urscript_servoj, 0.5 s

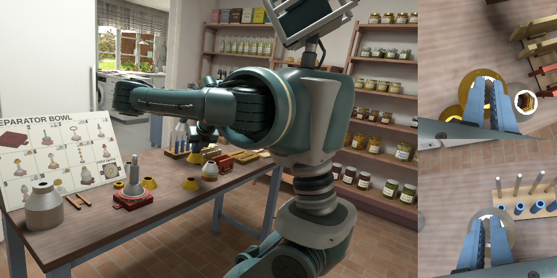R joints 86 34 -86 99 -124 75 63, 582 -109 202, 58 6 -82, 10 -99 0, 9. L joints 87 22 -103 121 -136 71 81, 414 -25 127, 50 -28 -82, -49 -87 0, 9. Torso joints 351. Base. Camera -256 727 470, 61 -74 -28, -75 -65 10
servoj([1.5015, 0.5889, -1.4973, 1.7304, -2.1642, 1.3082, 1.0941]) # right
rq_move(235) # right
servoj([1.5105, 0.3830, -1.7985, 2.1165, -2.3682, 1.2355, 1.4119]) # left
rq_move(235) # left
set_torso([0.351])
set_base([0.000, 0.000, 0.0000])

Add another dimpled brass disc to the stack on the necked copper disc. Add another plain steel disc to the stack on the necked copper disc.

servoj([1.5030, 0.5892, -1.4958, 1.7301, -2.1612, 1.3104, 1.0927]) # right
rq_move(230) # right
servoj([1.5051, 0.3542, -1.7940, 2.1106, -2.3707, 1.2528, 1.4266]) # left
rq_move(230) # left
set_base([0.000, 0.000, -0.0001])
